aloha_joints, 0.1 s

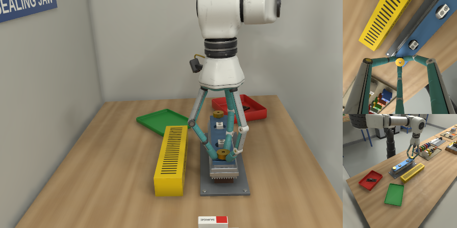R joints 88 38 -98 118 84 -82 -111, 505 -89 78, 0 0 -100, -98 -19 0, 23, tips 0 -17 199, 16 9 199, -16 8 199. Torso joints 411. Base. Camera 508 583 429, 13 -92 -36, -99 -12 -7
[1.540, 0.670, -1.713, 2.058, 1.459, -1.439, -1.929, 0.13, 0.000, -0.017, 0.199, 0.016, 0.009, 0.199, -0.016, 0.008, 0.199, 0.411, 0.000, 0.000, 0.000]

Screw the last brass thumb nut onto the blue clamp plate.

[1.538, 0.672, -1.712, 2.064, 1.453, -1.440, -1.497, 0.04, 0.000, -0.008, 0.196, 0.010, 0.006, 0.196, -0.006, 0.004, 0.196, 0.411, 0.000, 0.000, 0.000]
